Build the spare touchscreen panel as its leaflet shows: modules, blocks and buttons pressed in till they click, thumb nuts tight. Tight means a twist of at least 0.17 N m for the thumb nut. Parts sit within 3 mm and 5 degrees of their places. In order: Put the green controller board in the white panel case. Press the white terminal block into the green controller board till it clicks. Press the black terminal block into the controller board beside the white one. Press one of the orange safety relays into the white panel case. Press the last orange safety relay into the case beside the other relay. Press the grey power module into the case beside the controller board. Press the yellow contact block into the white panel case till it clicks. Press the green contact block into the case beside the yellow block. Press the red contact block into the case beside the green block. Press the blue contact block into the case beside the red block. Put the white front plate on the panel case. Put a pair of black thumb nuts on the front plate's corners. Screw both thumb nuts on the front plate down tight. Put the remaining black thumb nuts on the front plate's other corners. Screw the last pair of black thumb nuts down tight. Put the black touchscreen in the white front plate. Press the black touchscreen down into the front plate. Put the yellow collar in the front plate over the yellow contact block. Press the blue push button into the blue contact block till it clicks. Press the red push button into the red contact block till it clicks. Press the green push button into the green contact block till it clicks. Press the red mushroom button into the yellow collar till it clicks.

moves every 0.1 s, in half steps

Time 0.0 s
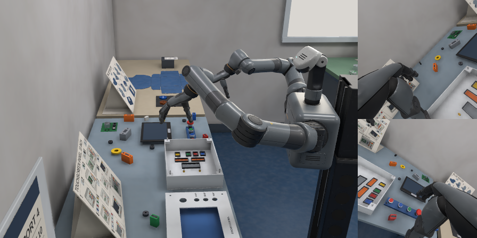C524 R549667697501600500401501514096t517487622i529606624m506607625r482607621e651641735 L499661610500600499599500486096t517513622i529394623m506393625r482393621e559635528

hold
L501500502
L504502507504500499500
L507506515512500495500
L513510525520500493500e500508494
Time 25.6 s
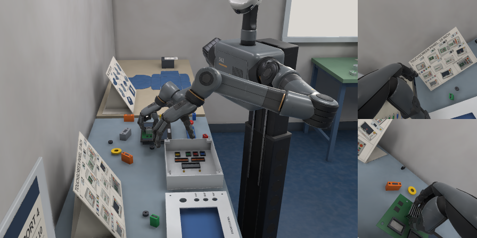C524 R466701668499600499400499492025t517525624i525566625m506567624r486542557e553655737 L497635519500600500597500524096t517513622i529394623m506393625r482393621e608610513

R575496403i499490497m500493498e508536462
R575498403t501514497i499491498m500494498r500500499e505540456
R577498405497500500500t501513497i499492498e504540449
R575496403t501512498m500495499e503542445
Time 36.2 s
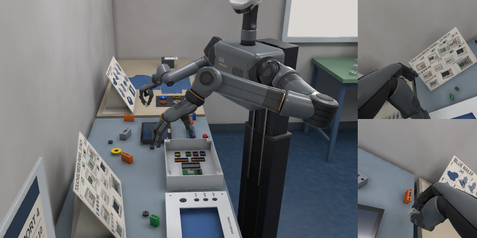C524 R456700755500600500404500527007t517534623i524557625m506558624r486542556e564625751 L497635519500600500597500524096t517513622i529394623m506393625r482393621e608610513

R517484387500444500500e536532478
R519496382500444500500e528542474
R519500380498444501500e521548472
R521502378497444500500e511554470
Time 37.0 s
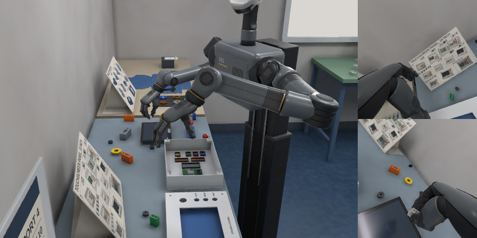C524 R464699702499600499417499444007t517534623i524557625m506558624r486542556e567636745 L497635519500600500597500524096t517513622i529394623m506393625r482393621e608610513

R521502378499444498500
R521502378497444500500
R518500378497444500500
R518500378499444498500
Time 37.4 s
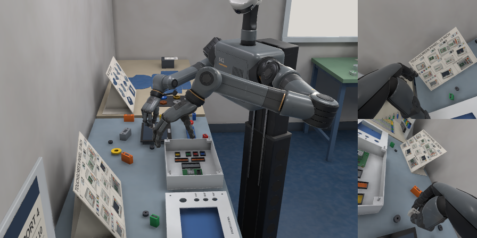C524 R468699675500600498448498415007t517534623i524557625m506558624r486542556e552635749 L497635519500600500597500524096t517513622i529394623m506393625r482393621e608610513

R519500377500442500500
R521502378500442500500e388520484
R519502380499444498500e385530469
R518500378499444498500e384536451
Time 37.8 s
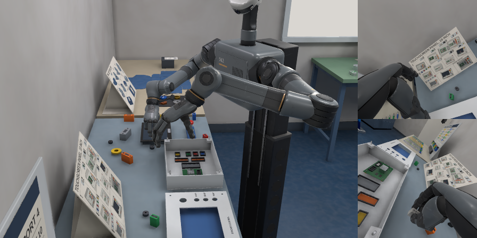C524 R473699648501600498489499401007t517534623i524557625m506558624r486542556e527639746 L497635519500600500597500524096t517513622i529394623m506393625r482393621e608610513

R518498378499444498500e388542435
R518498378499444498500e394546417
R519500377499444498500
R519500377499444498500
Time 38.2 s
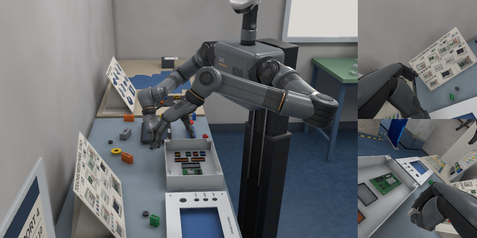C524 R478699622502600499532498405007t517534623i524557625m506558624r486542556e504649728 L497635519500600500597500524096t517513622i529394623m506393625r482393621e608610513

R525498380500444500500
R535498387500444500500
R567498415499444498500
R597498447499444498500
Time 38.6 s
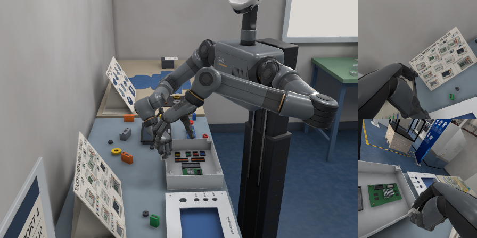C524 R489699600504600500569498428007t517534623i524557625m506558624r486542556e489654703 L497636518500600500597500524096t517513622i529394623m506393625r482393621e608610513

R614498480500446500500
R621500501500446500500
R620506509500444500500
R613518507499444498500
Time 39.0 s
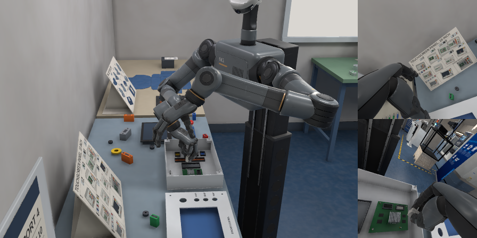C524 R516700600503600501593498464007t517534623i524557625m506558624r486542556e488657694 L497635519500600500597500524096t517513622i529394623m506393625r482393621e608610513

R588554505500444497500
R557584502502446499500
R527582501502458499500
R507564502500470500500
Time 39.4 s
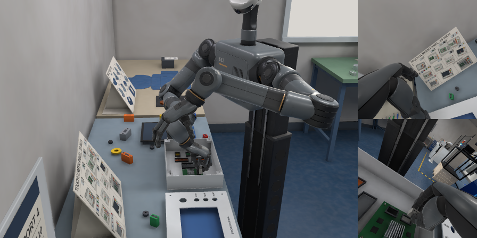C524 R527716601503600503600497499007t517534623i524557625m506558624r486542556e490660683 L497635518500600500597500524096t517513622i529394623m506393625r482393621e608610513

R500534503500484500500
R498510501
hold
hold
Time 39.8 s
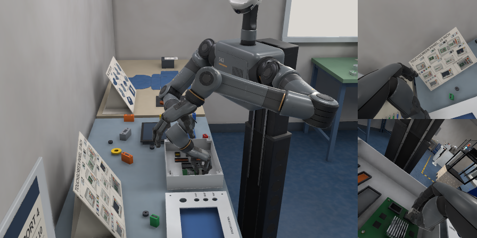C524 R526719601503600503600497504007t517534623i524557625m506558624r486542556e490660681 L497635519500600500597500524096t517513622i529394623m506393625r482393621e608610513

R500502500494500505500
R501504502489498509500
R501504502488498510500
R501504502489498509500
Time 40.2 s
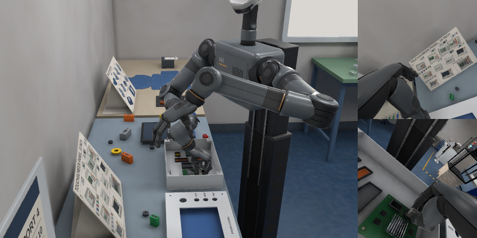C524 R526720601497600495600503505007t517534623i524557625m506558624r486542556e491660684 L497635519500600500597500524096t517513622i529394623m506393625r482393621e608610513

R501508502494498505500t503515495m500494497
R500510500
R501506502502500499500
R503504503503500495500
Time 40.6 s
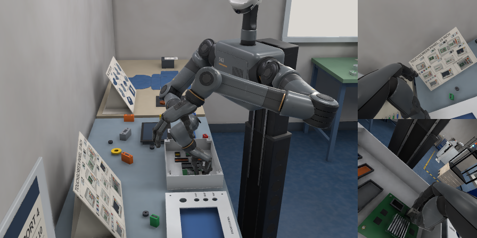C524 R527721601497600495600504505007t517534623i524557625m506558624r486542556e491661685 L497635518500600500597500524096t517513622i529394623m506393625r482393621e608610513

R500506500508500491500
R495504497511500488500
R496502495508500491500t502516495i499490496m500493497
hold
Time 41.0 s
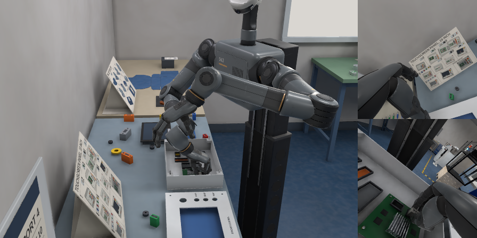C524 R526722600503600500600497506007t517534623i524557625m506558624r486542556e491661682 L497635518500600500597500524096t517513622i529394623m506393625r482393621e608610513

hold
hold
hold
R498502501t503520493i499488496m500492496
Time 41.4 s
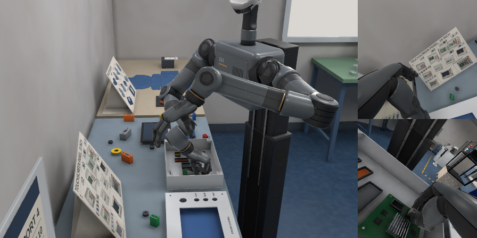C524 R526722601503600500600497506007t517534623i524557625m506558624r486542556e491661681 L497635519500600500597500524096t517513622i529394623m506393625r482393621e608610513

R498506501t505532485i499482492m500486492r500500501
R500512500t506537481i498479490m500483491
R500516500t506538480i498477489m500482490
R500520500r500500499
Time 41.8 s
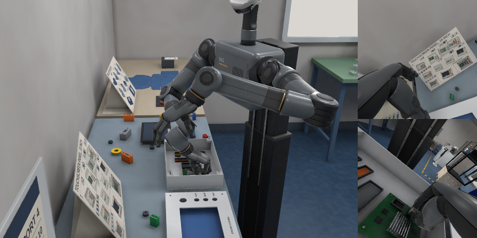C524 R526723600503600500600497506005t517535623i524557625m506557624r486542557e491661681 L497635519500600500597500524096t517513622i529394623m506393625r482393621e608610513

R500522500t506537481
R498522501t505537480i498478490
R498520501
R498512501
R500502500
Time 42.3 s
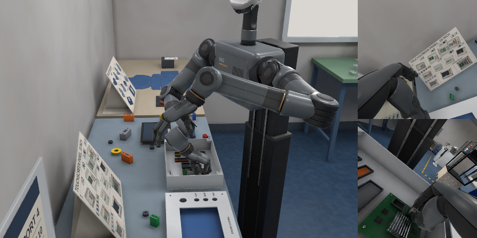C524 R526723601503600500600497505005t517535623i524557625m506557624r486542556e491661681 L497635519500600500597500524096t517513622i529394623m506393625r482393621e608610513

R500500500
hold
hold
R500500500t504529487i499483493m500486493
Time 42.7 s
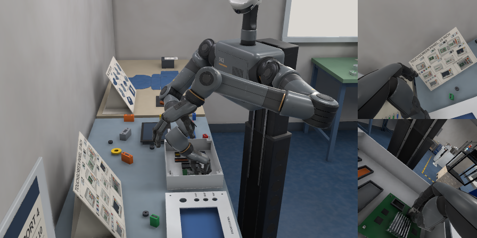C524 R526723601503600500600497505005t516535623i524557625m506557624r486542556e491661681 L497635519500600500597500524096t517513622i529394623m506393625r482393621e608610513

R500498500t501510497i500494498m500495498
Rt500499500i500501500m500501500
R500498500t500499500i500501500m500501500
R500490500t500499500i500502500m500502500
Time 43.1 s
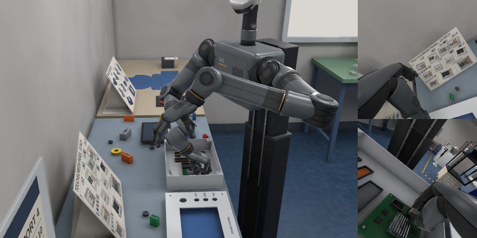C524 R526723600503600500600497505010t517532623i525559625m506559625r486542556e491661681 L497635518500600500597500524096t517513622i529394623m506393625r482393621e608610513

R501478502t500499500i500502500m500502500
R500466500t500496500i501506500m500505500r500499502
R500452500t500497500m500504500r500499505
R500424500i500503499r500499505
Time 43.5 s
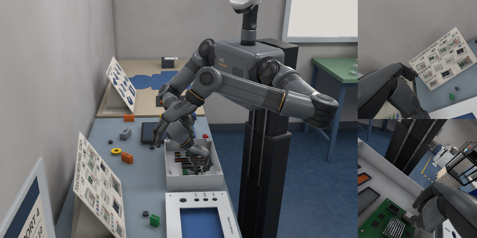C524 R526713601503600500600497505018t516529623i525564625m506564625r487541559e489659682 L497635518500600500597500524096t517513622i529394623m506393625r482393621e608610513

R500404500t500499500i500502499m500502500r500499506e484486500
R500420500502500499500t500495500i500505500m500505500r500499505
R501446502r500499505
R501472502r500500503
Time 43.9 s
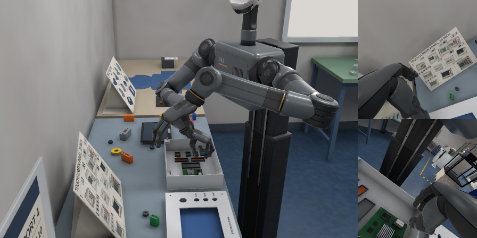C524 R526698601503600500600497505026t516525623i525569625m506568625r487540566e486656682 L497635519500600500597500524096t517513622i529394623m506393625r482393621e608610513

Ri500501500
hold
hold
hold
B508500500
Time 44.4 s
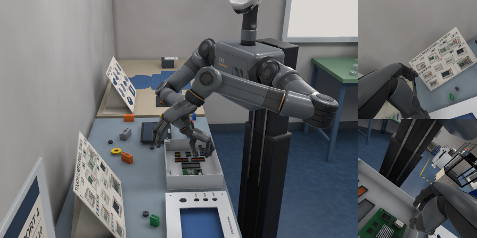C524 R526697601504600501600496505028t516525623i526569625m506569625r487540567e486656682 L497635519500600500597500524096t517513622i529394623m506393625r482393621e608610513

B520500500
B525500500
B519500499
R496502498
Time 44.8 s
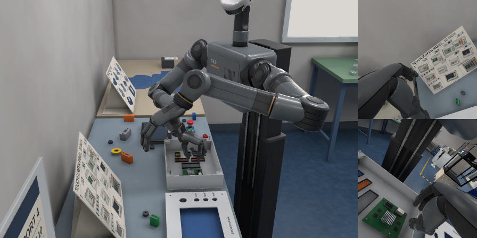C524 R517698595504600501600496505028t516525623i526569625m506569625r487540567e479656678 L487637513501600500597499524096t517513622i529394623m506393625r482393621e601610509

hold
hold
hold
hold
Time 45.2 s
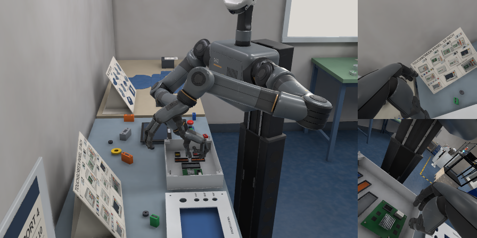C524 R519697597503600500600497505028t516525623i526569625m506569625r487540567e479656678 L491635515500600500597500524096t517513622i529394623m506393625r482393621e600610508

hold
hold
hold
hold
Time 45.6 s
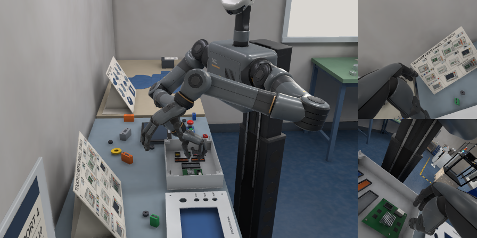C524 R518697596504600501600496505028t516525623i526569625m506569625r487540567e478656678 L489635514500600500597500524096t517513622i529394623m506393625r482393621e600610508

hold
R488478502
R473460505
R438472516500508500500
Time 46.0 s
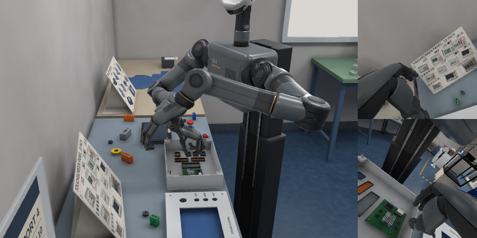C524 R514692597504600500600496505028t516525623i526569625m506569625r487540567e477655678 L489636514500600500597500524096t517513622i529394623m506393625r482393621e600610508

R404496526500518500500
R388514531500536500500
R385522531500552500500
R387526530500558503500
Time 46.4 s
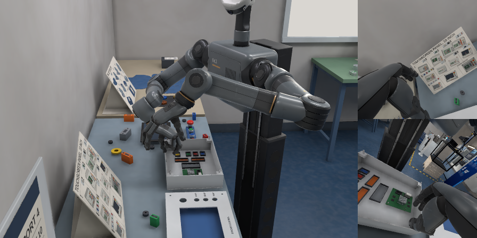C524 R489695604504600499596496473028t516525623i526569625m506569625r487540567e476651692 L489635515500600500597500524096t517513622i529394623m506393625r482393621e600610508

R388526529500560503500
R387526530500560503500
R387526530500560503500
R388526529501560502500
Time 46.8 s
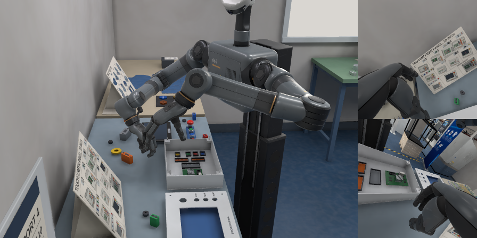C524 R464702610502600499574498433028t516525623i526569625m506569625r487540567e479649703 L489635514500600500597500524096t517513622i529394623m506393625r482393621e600610508

R388526529501560502500
R387526530500560503500
R385526528500560503500
R388526529500560503500
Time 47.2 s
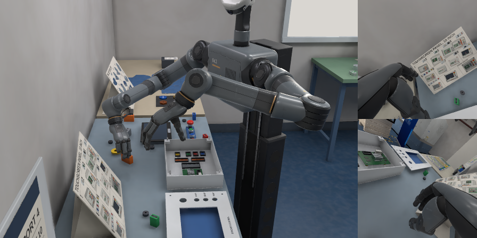C524 R439708617501600499536499407028t516525623i526569625m506569625r487540567e481649707 L489635514500600500597500524096t517513622i529394623m506393625r482393621e600610508

R387526527500560503500
R387526527501560502500
R387526527501556502500
R388526526500542503500
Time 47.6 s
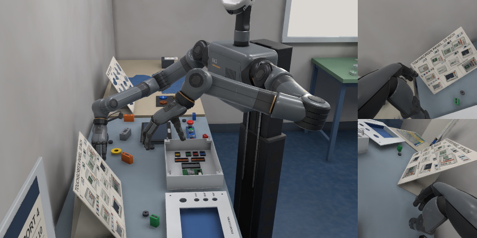C524 R414714623501600500494500400028t516525623i526569625m506569625r487540567e480650703 L489635514500600500597500524096t517513622i529394623m506393625r482393621e600610508

R393524525500526503500
R413520518
R437514511501502502500
R467506504
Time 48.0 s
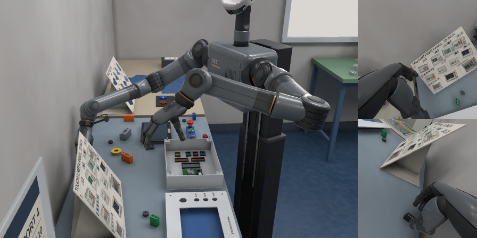C524 R396718627501600500486500401028t516525623i526569625m506569625r487540567e473647691 L489635514500600500597500524096t517513622i529394623m506393625r482393621e600610508

hold
hold
hold
hold
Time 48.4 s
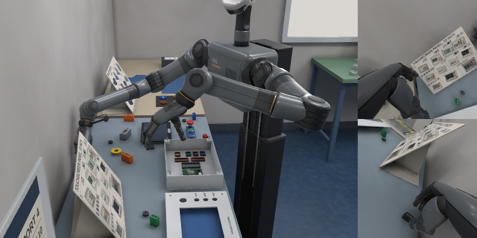C524 R396718627500600500486500401028t516525623i526569625m506569625r487540567e472647690 L490635514500600500597500524096t517513622i529394623m506393625r482393621e600610508

R500516500
R499532498
R499536498
R500532500500502500500t500503500i500497500m500497500
